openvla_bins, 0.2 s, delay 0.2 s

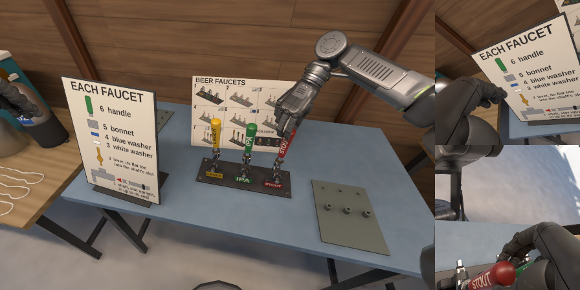R 210 -39 546, 0 70 71, -77 45 -45, 28, tips 15 25 124, 24 68 126, 6 68 125, -10 40 65, -22 39 59. L -323 -19 296, 0 70 71, 16 70 -69, 96, tips 15 12 123, 21 -106 124, 4 -106 125, -13 -107 122, -28 -104 102. Base. Head -9 45. Camera 621, 0 -70 -71

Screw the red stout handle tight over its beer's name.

129 129 129 128 187 189 24 130 147 121 127 118 125 127 119 124 128 128 126 129 129 126 129 128 127 128 128 128 255 128 128 128 128 128 128 128 128 128 128 128 128 128 128 128 128 128 128 128 128
